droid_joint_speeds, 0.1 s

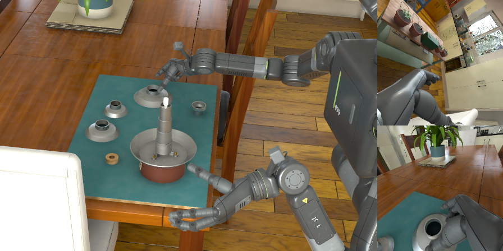R joints 3 50 8 83 10 -54 108, 474 -655 849, 66 -2 -75, -2 -100 0, 64, tips 15 -8 124, 15 98 126, 6 44 74, -10 40 66, -21 39 59. L joints 21 26 -1 133 6 -77 132, 520 288 1131, 90 -43 -1, -39 -83 40, 96, tips 15 12 123, 21 -106 124, 4 -106 125, -13 -107 122, -28 -104 102. Torso joints 313. Base. Camera 692 1267 1958, -14 -82 -55, -99 13 6

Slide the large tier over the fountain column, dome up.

[0.17, -0.12, -0.12, -0.24, -0.12, 0.14, -0.02, 0.41, 0.000, 0.055, -0.001, 0.000, -0.051, 0.001, 0.000, 0.000, 0.000, 0.000, 0.000, 0.000, 0.000, 0.000, 0.000, 0.00, 0.00, 0.00, 0.00, 0.00, 0.00, 0.00, 0.00, 0.000, 0.000, 0.000, 0.000, 0.000, 0.000, 0.000, 0.000, 0.000, 0.000, 0.000, 0.000, 0.000, 0.000, 0.000, 0.000, 0.000, 0.000, 0.00]
